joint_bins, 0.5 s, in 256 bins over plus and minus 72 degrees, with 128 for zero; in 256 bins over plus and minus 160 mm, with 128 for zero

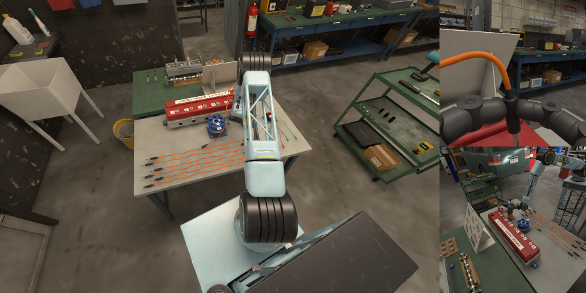R joints 27 66 2 94 17 -74 82, 872 -470 226, 74 -68 5, -68 -74 1, 8, tips 0 -18 156, 30 127 154, 0 13 159, -30 126 156. Torso joints 633. Base. Camera 6 170 975, 53 -27 -81, -45 -89 0

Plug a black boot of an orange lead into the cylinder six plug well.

132 128 133 128 127 129 138 0 128 128 128 128 128 128 128 128 128 128 128 128 128 128 128 128
